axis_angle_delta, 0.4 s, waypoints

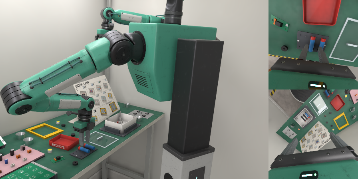R 547 75 498, 0 0 -100, 0 100 0, 110. L 317 289 58, 0 0 -100, 50 -87 0, 34. Base. Camera -769 688 635, 82 -51 -24, -52 -85 6

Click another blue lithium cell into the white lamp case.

right position: 0.1 0.0 0.0; rotation: 0.82 -0.50 -0.27 0.1
left position: -0.3 0.5 -0.2; rotation: 0.64 0.75 0.18 0.2
base: 0.0 0.0 0.0
